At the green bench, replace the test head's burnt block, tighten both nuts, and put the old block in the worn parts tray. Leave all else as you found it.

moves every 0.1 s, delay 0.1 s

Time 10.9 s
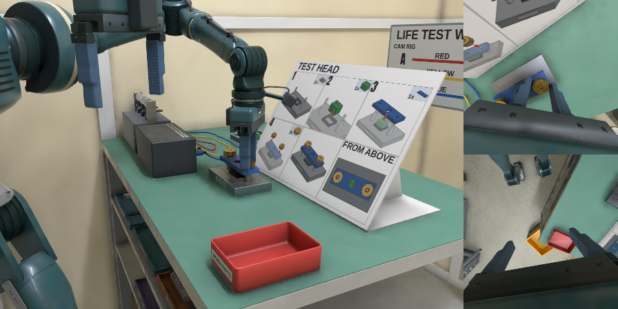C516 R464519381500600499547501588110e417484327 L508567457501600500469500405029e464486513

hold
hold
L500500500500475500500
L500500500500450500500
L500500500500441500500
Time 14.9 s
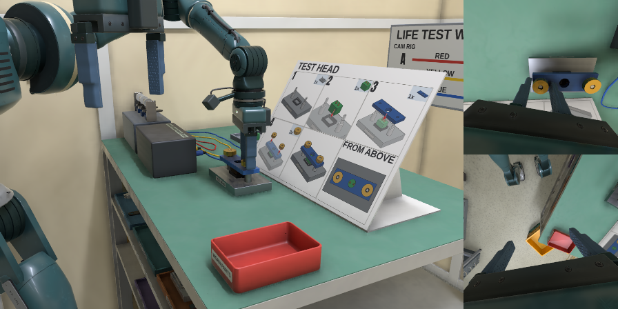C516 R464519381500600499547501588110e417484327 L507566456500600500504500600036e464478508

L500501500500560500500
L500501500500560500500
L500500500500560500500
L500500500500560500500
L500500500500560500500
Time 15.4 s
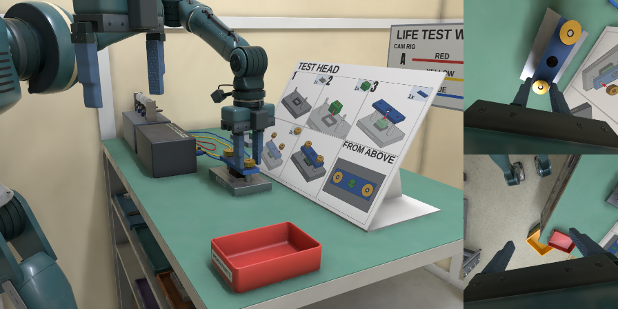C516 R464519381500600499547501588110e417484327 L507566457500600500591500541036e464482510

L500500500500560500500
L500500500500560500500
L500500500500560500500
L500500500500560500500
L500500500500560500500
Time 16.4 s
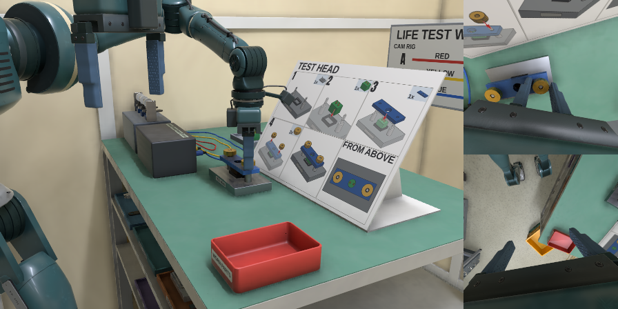C516 R464519381500600499547501588110e417484327 L508566457501600500480500402035e464485512

L500500500500466500500
L500499500500444500500
L500499500500440500500
L500499500500439500500
L500499500500439500500
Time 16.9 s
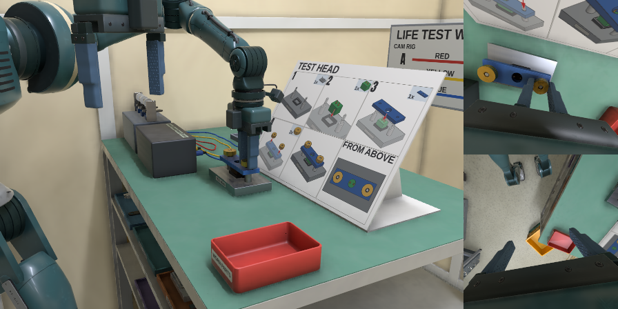C516 R464519381500600499547501588110e417484327 L508566457500600501563500423027e464481510

L500499500500440500500
L500499500500440500500
L500499500500440500500
L500499500500439500500
L500499500500439500500
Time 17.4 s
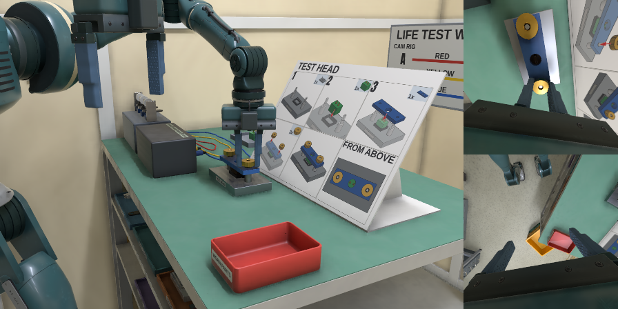C516 R464519381500600499547501588110e417484327 L507566457499600501597500523027e465478508

L500499500500440500500
L500499500500440500500
L500499500500440500500
L500499500500440500500e500496497
L500499500500439500500
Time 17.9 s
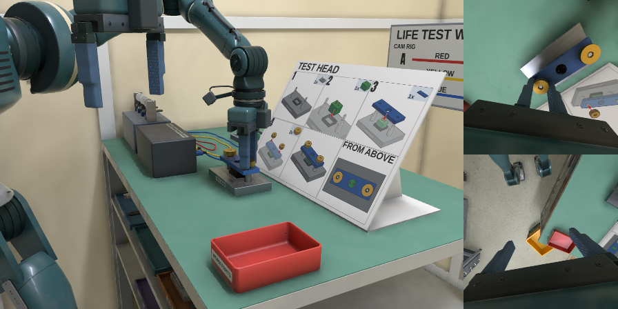C516 R464519381500600499547501588110e417484327 L507566457499600500512500599027e465474506

L500499500500439500500
L500499500500440500500
L500499500500440500500
L500499500500440500500
L500499500500440500500
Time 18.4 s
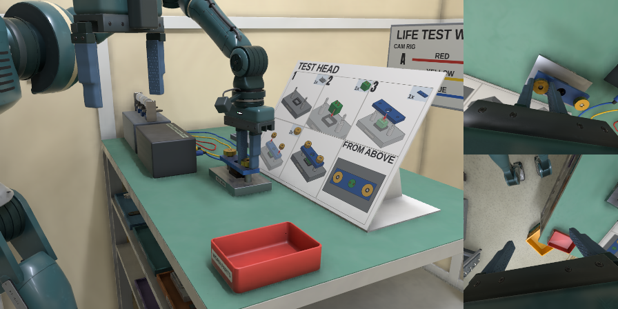C516 R464519381500600499547501588110e417484327 L507566456500600499422500563027e465469501

L500499500500440500500
L500499500500440500500
L500499500500444500500
L500499500500464500500
hold
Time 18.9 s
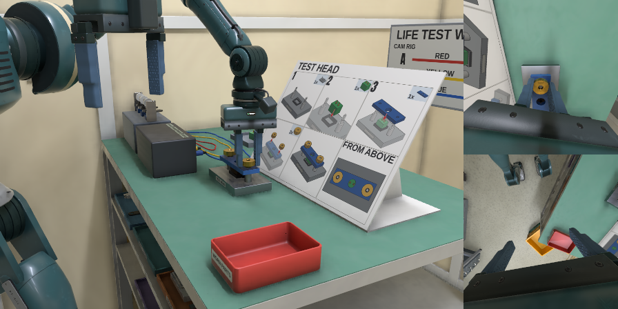C516 R464519381500600499547501588110e417484327 L508566456501600499404500472027e464463495

L500499500500498500500
hold
L500499500500504500514
L500499500501525500509
L500500500501547500500
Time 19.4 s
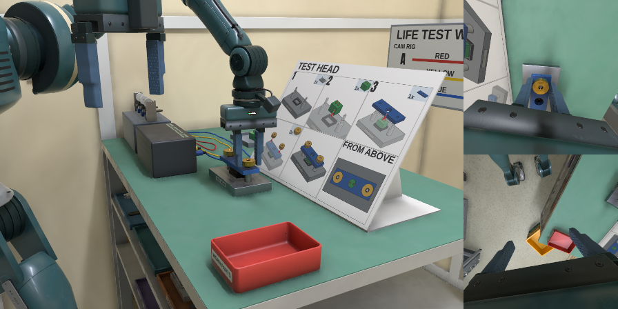C516 R464519381500600499547501588110e417484327 L508566456501600500400501494036e464463496

L500501500500558500500
L500501500500560500500
L499500500500560500500
L499500500500560501500
L500500500500560500500
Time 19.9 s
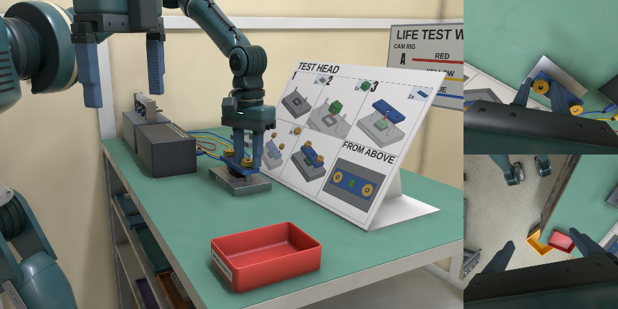C516 R464519381500600499547501588110e417484327 L507566456500600499441500581036e464472504

L500500500500560500500
L500500500500560500500
L500500500501561500500
L500500500501560500500
L500500500500560500500
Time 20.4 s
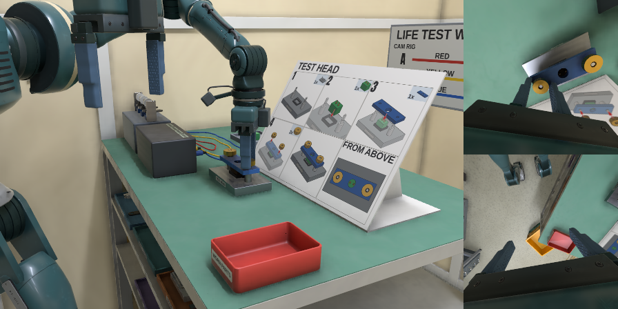C516 R464519381500600499547501588110e417484327 L507566457500600500546500589036e464477508

L500500500500560500500
L500500500500560500500
L500500500500560500500
L500500500500560500500
L500501500500561500500
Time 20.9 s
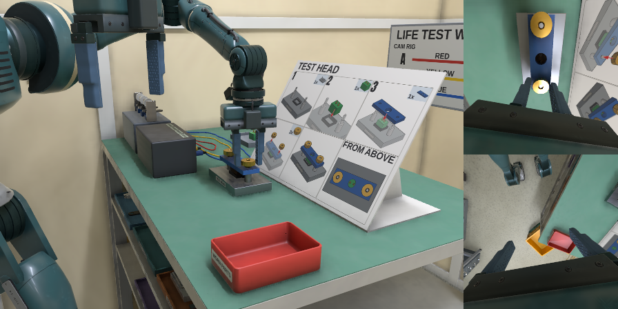C516 R464519381500600499547501588110e417484327 L507566457500600500599500486036e464481510

L500500500501561500500
L500500500501560500500
L500500500500560500500
L500500500500560500500
L500500500500560500500
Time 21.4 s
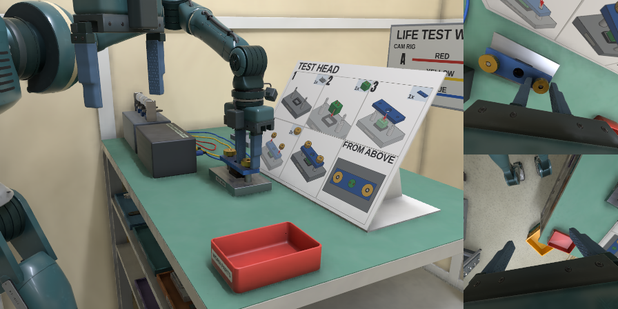C516 R464519381500600499547501588110e417484327 L508566457501600501542500409036e464483511

L500500500500560500500
L500500500500552500464
L500500500500511500500
L500500500500467500500
L500500500500444500500
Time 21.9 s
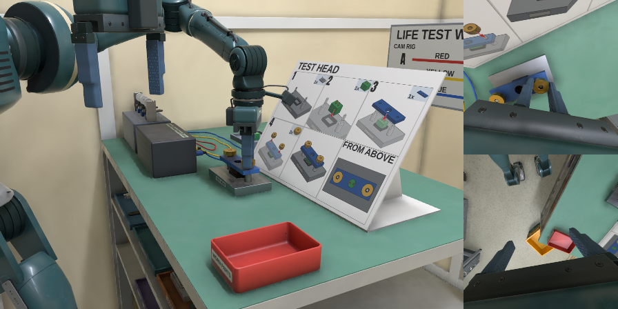C516 R464519381500600499547501588110e417484327 L508566457501600501501501400028e464484512

L500500500500440500500e500498499
L500500500500440500500
L500500500500439500500
L500500500500439500500
L500500500500440500500
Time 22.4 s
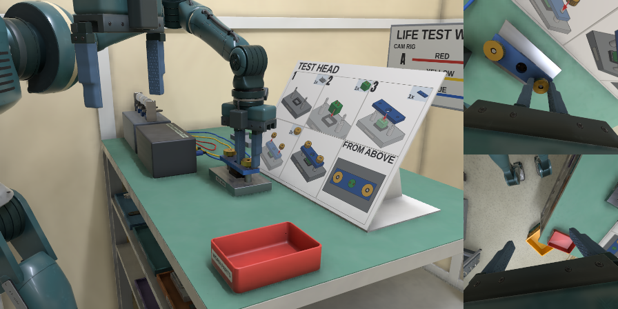C516 R464519381500600499547501588110e417484327 L508566457500600501590501457028e464481510

L500500500500440500500
L500500500500439500500
L500500500500439499500
L500500500500440499500
L500500500500440500500
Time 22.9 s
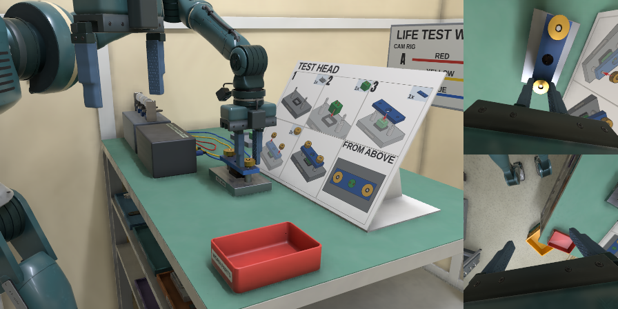C516 R464519381500600499547501588110e417484327 L507566457499600500578500563028e464478508

L500500500500440500500
L500500500500440500500
L500500500500440500500
L500500500500440500500
L500500500500439500500
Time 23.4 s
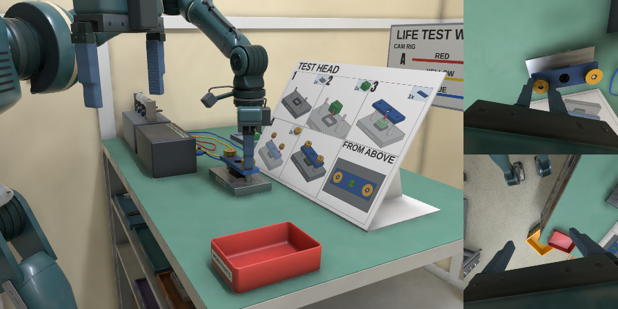C516 R464519381500600499547501588110e417484327 L507566456499600500478500598028e464473505

L500500500500439500500
L500500500500440500500
L500500500500440500500
L500500500500440500500
L500500500500440500500
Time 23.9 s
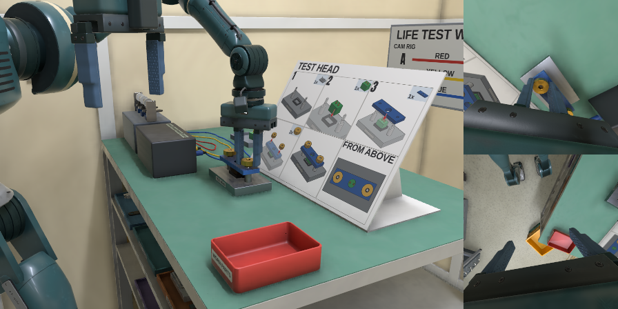C516 R464519381500600499547501588110e417484327 L508566456500600499403500523028e464467499

L500500500500444500500
L500500500500464500500
hold
L500500500500498500500
hold
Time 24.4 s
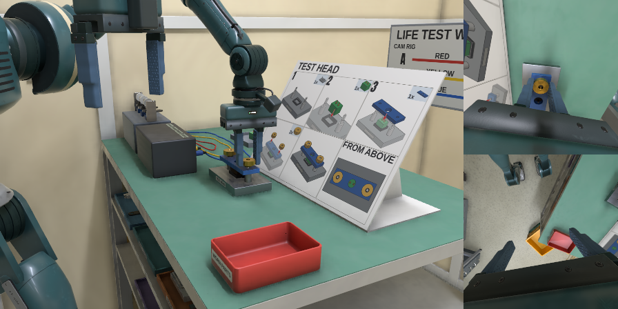C516 R464519381500600499547501588110e417484327 L508566456500600499405500470028e464463495

L500500500500504500514
L500500500500525500508
L500500499500547500500
L500500500501558500500
L500500500500560500500
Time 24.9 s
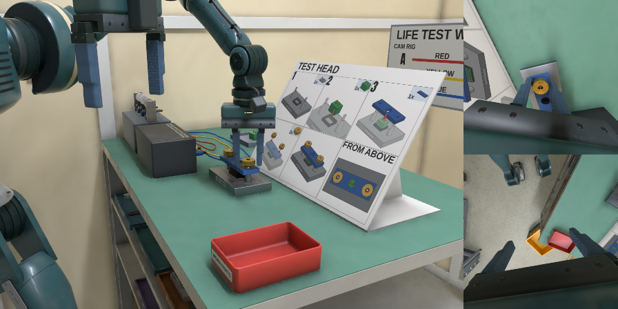C516 R464519381500600499547501588110e417484327 L508566456500600500407500537036e464467500

L500501500500560500500
L500501501500560500500
L500500500500560500500
L500500500500560500500
L500500500500561500500
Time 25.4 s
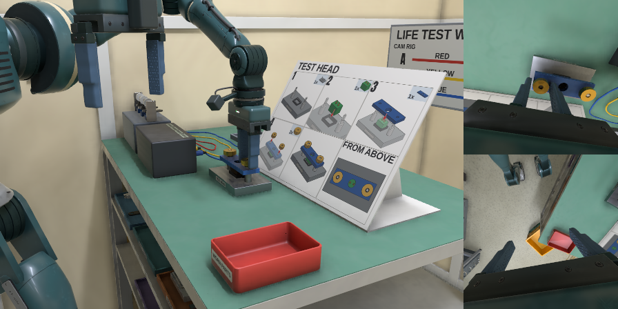C516 R464519381500600499547501588110e417484327 L507566456500600499481500598036e464475506

L500500500500561500500
L500500500501560500500
L500500500500560500500
L500500500500560500500
L500500500500560500500
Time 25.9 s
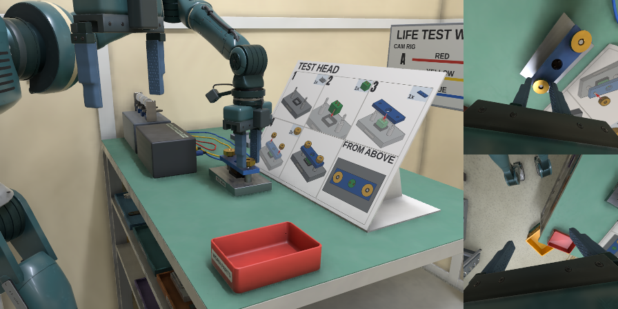C516 R464519381500600499547501588110e417484327 L507566457500600500580500560036e464479510

L500500500500560500500
L500500501500560500500
L500500500500560500500
L500500500501560500500
L500500500500560500500
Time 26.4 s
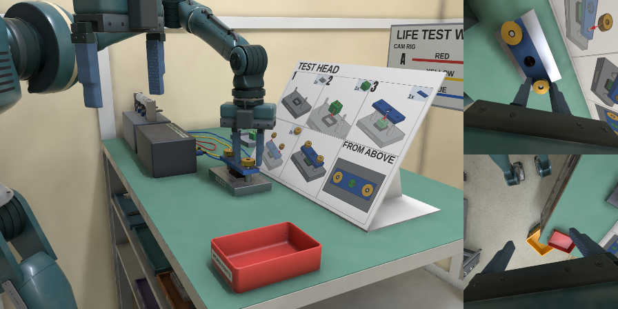C516 R464519381500600499547501588110e417484327 L508566457500600501589500454036e464482511

L500500500500560500500
L500500500500561500500
L500500500500561500500
L500500500500560500500
L500500500500552500464
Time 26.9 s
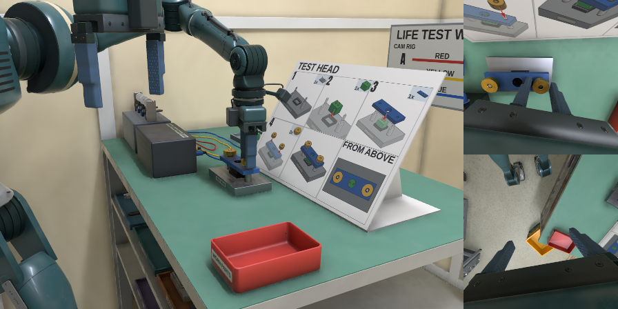C516 R464519381500600499547501588110e417484327 L508566457500600501498501400036e464484512

L500500500500511500500
L500500500500466500500
L500500500500444500500
L500500500500439500500e500498499
L500500500500439500500e500499500
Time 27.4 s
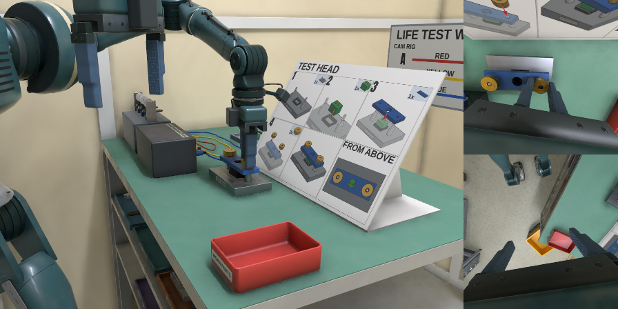C516 R464519381500600499547501588110e417484327 L508566457500600501545501410028e464483511

L500500500500440500500
L500500500500440500500
L500500500500440500500
L500500500500439500500
L500500500500440500500
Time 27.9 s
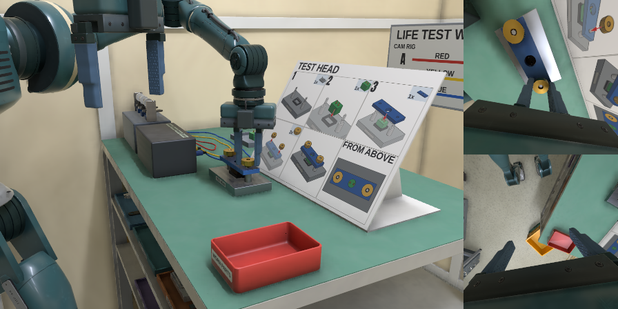C516 R464519381500600499547501588110e417484327 L507566457499600500599501512028e464481510

L500500500500440500500
L500500500500440500500
L500500500500439500500
L500500500500439500500
L500500500500440500500
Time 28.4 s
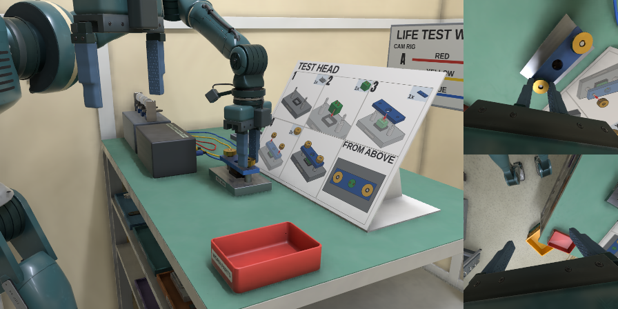C516 R464519381500600499547501588110e417484327 L507565457499600500543501590028e464477508

L500500500500440500500
L500500500500440500500
L500500500500439500500
L500500500500439500500
L500500500500440500500
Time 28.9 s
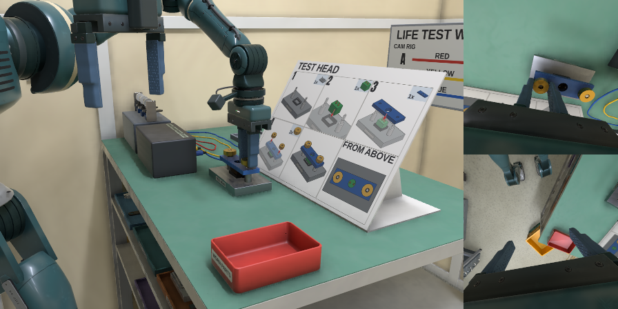C516 R464519381500600499547501588110e417484327 L507565456500600499430501571028e464471504

L500500500500440500500
L500500500500440500500
L500500500500440500500
L500500500500444500500
L500500500500464500500
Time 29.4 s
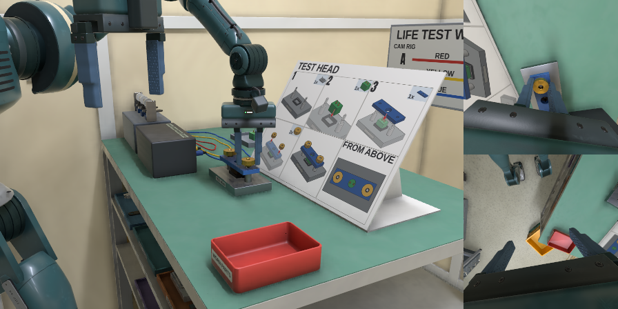C516 R464519381500600499547501588110e417484327 L508565456501600500403501475028e464465498

L500500500500486500500
hold
hold
L500500499500525500514
L500500499500550500508e500511511
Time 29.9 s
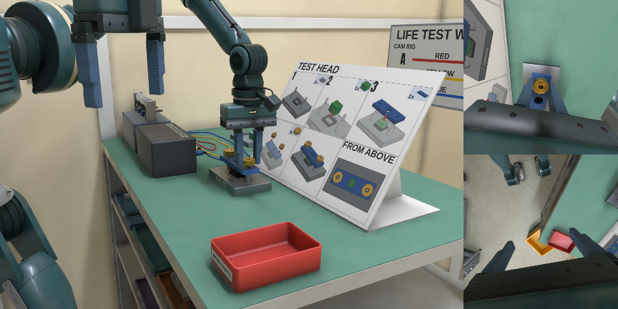C516 R464519381500600499547501588110e417484327 L508565456501600500402501482028e464465498

L500500499500560500500e500513513
L500500500500561500500e500514513
L500500501500561500500e500513512
L500501501500560500500
L500500500500560500500
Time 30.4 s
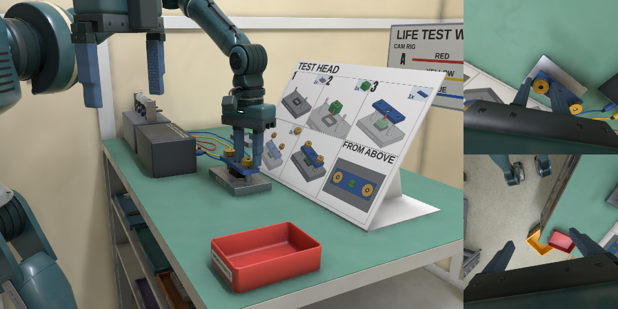C516 R464519381500600499547501588110e417484327 L507565456500600499441501581036e464472504

L500500500500560500500
L500500500501560500500
L500500500501560500500
L500500500500561500500
L500500500500560501500
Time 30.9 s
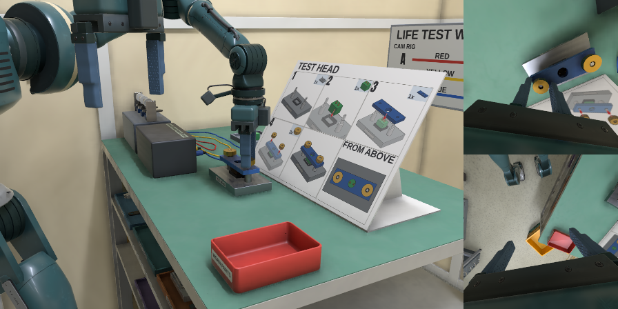C516 R464519381500600499547501588110e417484327 L507565457500600500547500588036e464477509

L500500500500560500500
L500500500500560500500
L500501500500560500500
L500500500500561500500
L500500500500561500500
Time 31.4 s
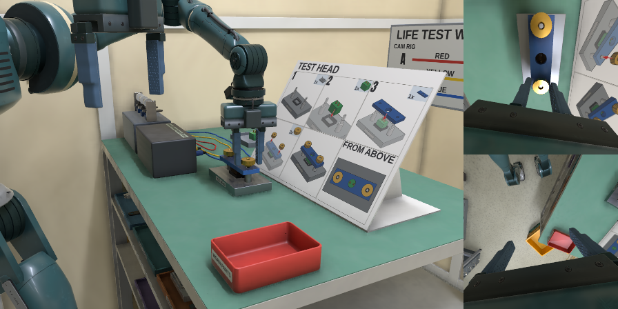C516 R464519381500600499547501588110e417484327 L507565457500600500600500497036e464481511

L500500500501560500500
L500500500500560500500
L500500500500560500500
L500501500500560500500
L500500500500560500500
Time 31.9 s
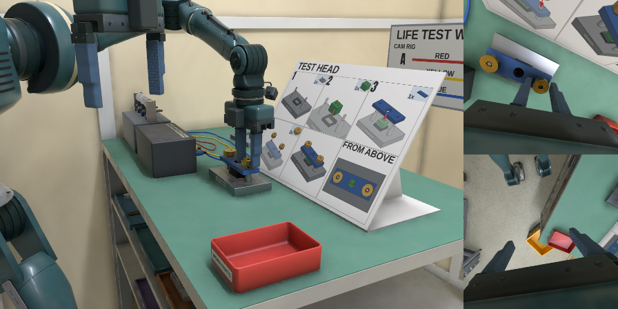C516 R464519381500600499547501588110e417484327 L508565457500600501542501409036e464483511

L500500500500560500500
L500500500500552500464
L500500500500511500500
L500500500500467500500
L500500500500444500500e500499500
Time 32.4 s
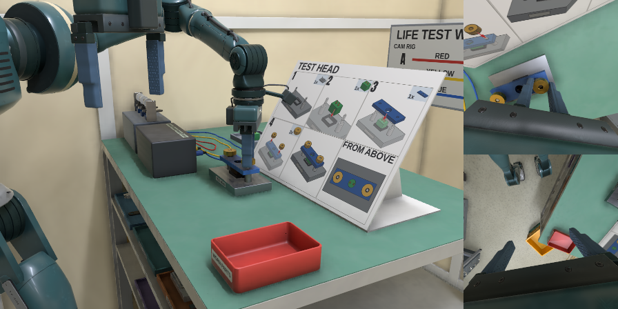C516 R464519381500600499547501588110e417484327 L508565457500600501501501400028e464484512

L500500500500439500500
L500500500500439500500
L500500500500440500500
L500500500500440499500
L500500500500440499500
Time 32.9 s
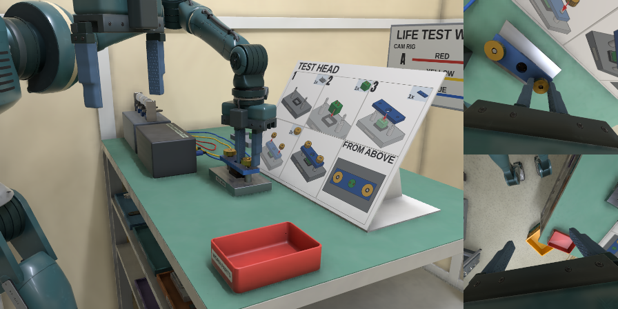C516 R464519381500600499547501588110e417484327 L508565457500600501595500467028e464482511

L500500500500439500500
L500500500500439500500
L500500500500440500500
L500500500500440500500
L500500500500440500500e499496498
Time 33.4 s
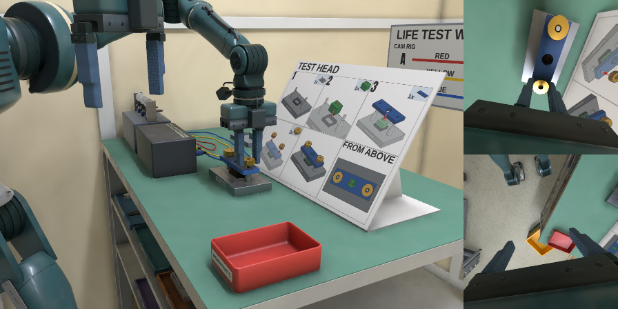C516 R464519381500600499547501588110e417484327 L507565457499600500578500562028e464478509

L500500500500439500500
L500500500500439500500
L500500500500440499500
L500499500500440500500
L500498500500440500500
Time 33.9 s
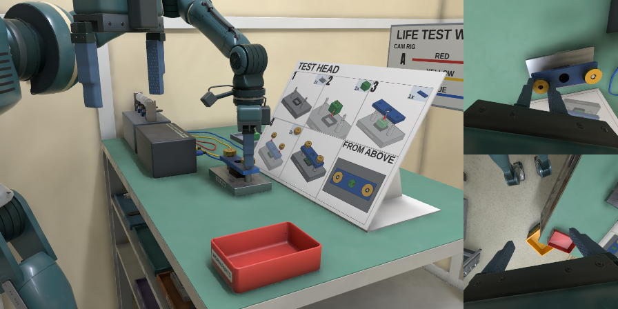C516 R464519381500600499547501588110e417484327 L507565456500600499467500595028e464474506

L500498500500440500500
L500497500500440500500
L500496500500440500500
L500496500500439500500
L499497500500439500500
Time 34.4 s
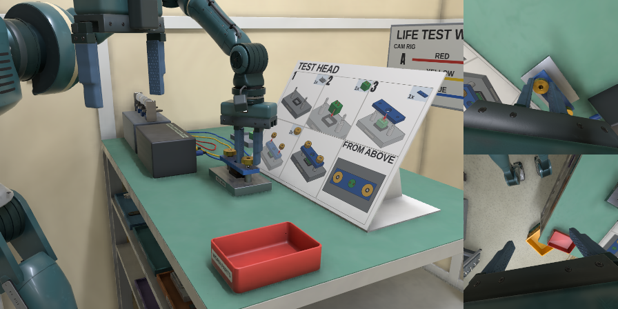C516 R464519381500600499547501588110e417484327 L508564456500600499403500523028e464468502

L500499500500444500500
L500500500500465500500
L500500500500487500500
hold
hold
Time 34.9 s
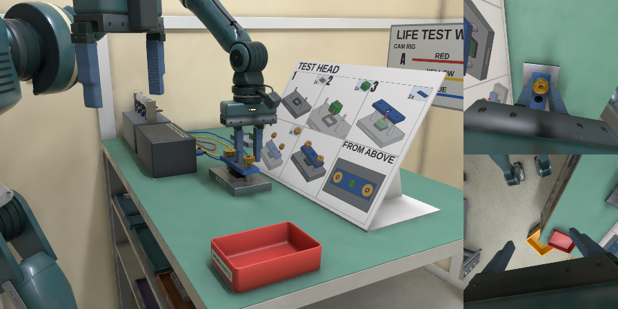C516 R464519381500600499547501588110e417484327 L508564456501600499405500470028e463465498

L500495500
L500490499500501500500
L501487496500508500500
L501488493500518500500
L502495488500532500500e505503497
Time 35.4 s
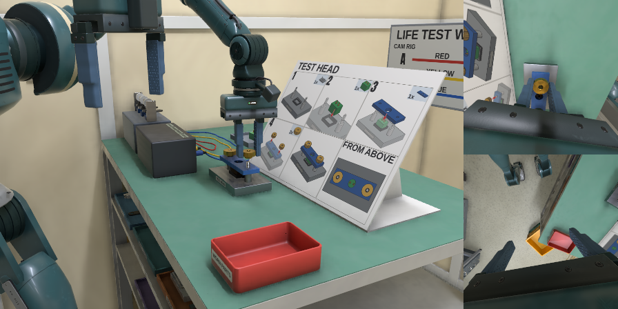C516 R464519381500600499547501588110e417484327 L508559455501600499402500482028e462464499

L504504483500545500500
L504511481501551500500
L504515481500552500500
L504517480500553500500
L504519480499552500500
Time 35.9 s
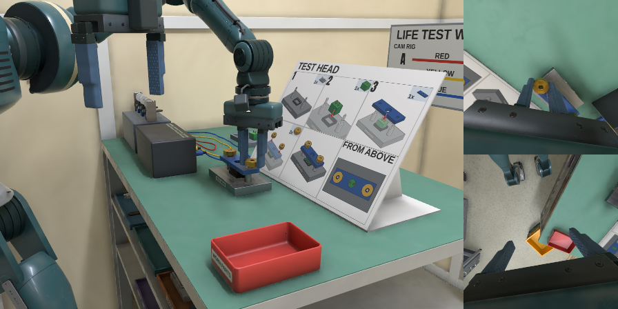C516 R464519381500600499547501588110e417484327 L510565445500600500426500567028e469471494

L504522480499552500500
L504523482500551500500
L503522485500543500500
L502519488500532500500
L501515494499517499500
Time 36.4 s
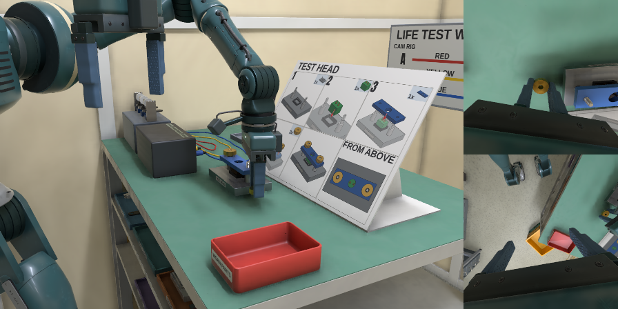C516 R464519381500600499547501588110e417484327 L511577436499600500499500600028e476480487

L500511498499506499500
L500505500500501500500
hold
L500500500
hold
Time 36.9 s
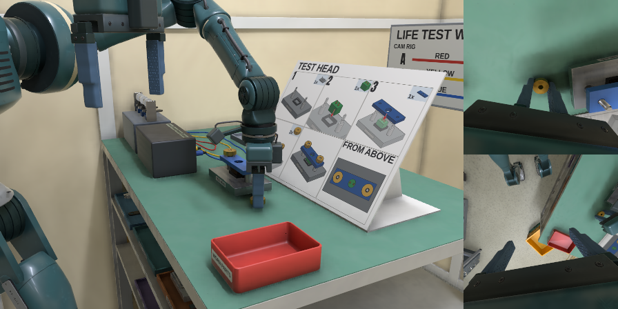C516 R464519381500600499547501588110e417484327 L511579436500600500504500600028e477481486

L500500500500500500514
hold
hold
hold
hold
L500498500
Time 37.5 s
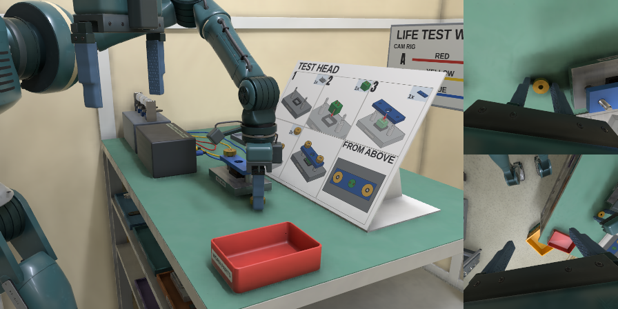C516 R464519381500600499547501588110e417484327 L511579436500600500504500600042e477481486

L500495500
L500492500
L499489501500502500515
L498483505500512500500
L496479511500524500500
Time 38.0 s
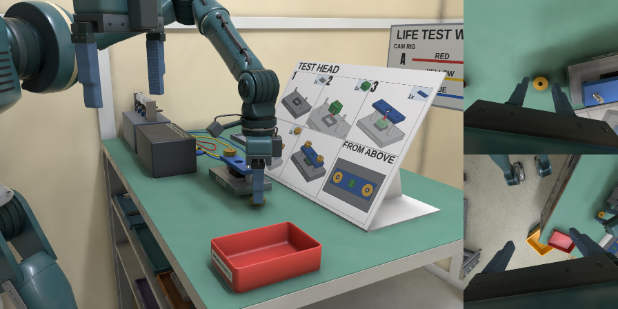C516 R464519381500600499547501588110e417484327 L511573437500600500516500599057e475479489

L494479518500538500500
L492482523500550500500
L492485524500555500500
L492488525500556500500
L492490525501556500500
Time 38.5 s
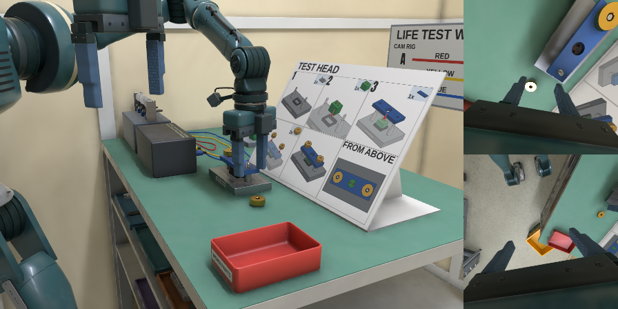C516 R464519381500600499547501588110e417484327 L507565448500600499584500555057e468480505

L491491525501556500500
L491492524501556501500
L491493524501556500500
L492493524501556500500
L492494525500556500500
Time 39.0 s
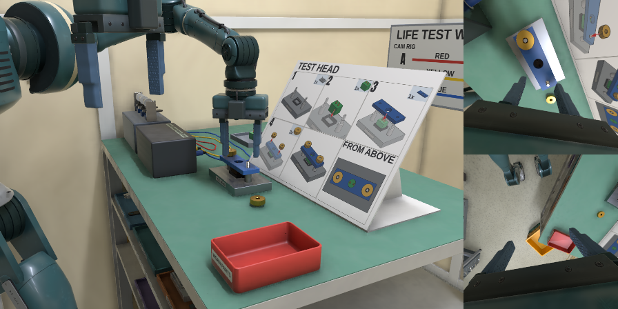C516 R464519381500600499547501588110e417484327 L503560462500600501590500456057e458486519

L492495525500556500500
L492496524501556500500
L492498524501556500500
L493501524501554500500
L494504520501544500500
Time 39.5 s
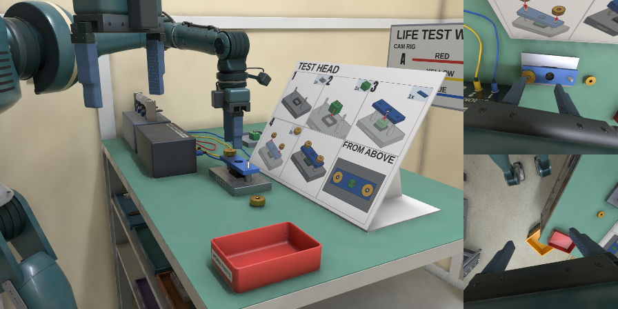C516 R464519381500600499547501588110e417484327 L499559475501600500509500400057e448500530

L495506514501532501500
L497504507500517501500
L500502502500506500500
hold
L500500500
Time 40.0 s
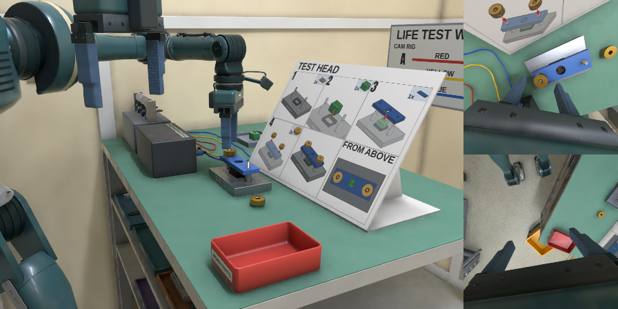C516 R464519381500600499547501588110e417484327 L498561478501600500478500402057e445506532

hold
hold
hold
L500504500
L500509500
L500512500
